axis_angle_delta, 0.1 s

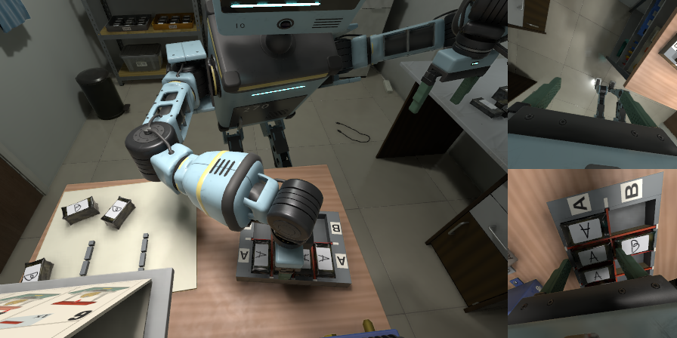R 620 -143 61, -7 3 -100, -94 34 8, 83. L 449 293 248, 0 0 -100, 0 -100 0, 110. Base. Camera 810 -266 595, -63 19 -76, 29 96 0

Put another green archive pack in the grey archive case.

right position: -1.0 -1.5 1.9; rotation: -0.01 0.00 1.00 2.2
left position: 0.0 0.0 0.0
base: 0.0 0.0 0.0
